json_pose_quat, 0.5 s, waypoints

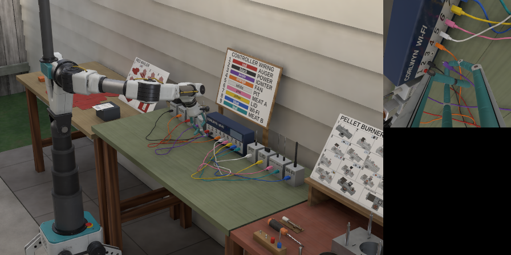R 677 -322 66, 41 1 -91, -91 -2 -41, 38, tips 0 53 154, 10 5 201, -10 5 201. Base. Camera -788 -2753 1330, 45 80 -40, 87 -50 0
{"arm": {"position": [0.677, -0.322, 0.066], "rotation": [0.150, -0.700, 0.683, -0.148], "gripper": 0.038, "thumb": [0.000, 0.053, 0.154], "index": [0.010, 0.005, 0.201], "middle": [-0.010, 0.005, 0.201]}, "base": [0.000, 0.000, 0.000]}

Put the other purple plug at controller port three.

{"arm": {"position": [0.715, -0.318, 0.049], "rotation": [0.159, -0.716, 0.664, -0.146], "gripper": 0.022, "index": [-0.006, 0.003, 0.196], "middle": [0.006, 0.004, 0.196]}}
